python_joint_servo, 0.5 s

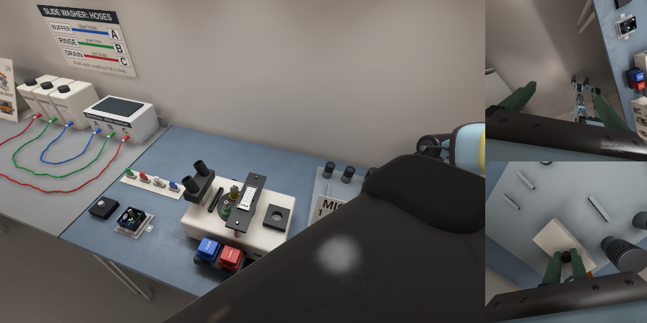R joints 89 98 -118 77 -78 53 -122, 205 -717 66, -1 0 -100, 99 11 -1, 19. L joints 113 68 -76 120 107 -109 56, 348 326 406, 0 -1 -100, 0 -100 1, 110. Torso joints 505. Base. Head -32 44. Camera 100 -44 654, 61 -38 -69, -53 -85 0
right.servo_j([1.558, 1.702, -2.061, 1.341, -1.354, 0.922, -2.122])
right.gripper.move(0.019)
left.servo_j([1.965, 1.186, -1.328, 2.101, 1.873, -1.896, 0.973])
left.gripper.move(0.110)
torso.move(0.505)
base.move(0.000, 0.000, 0.000)
head.move(-0.559, 0.768)

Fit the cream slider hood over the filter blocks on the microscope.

right.servo_j([1.562, 1.732, -2.014, 1.377, -1.392, 0.964, -2.098])
right.gripper.move(0.000)
left.servo_j([1.965, 1.188, -1.327, 2.102, 1.873, -1.895, 0.972])
head.move(-0.561, 0.770)
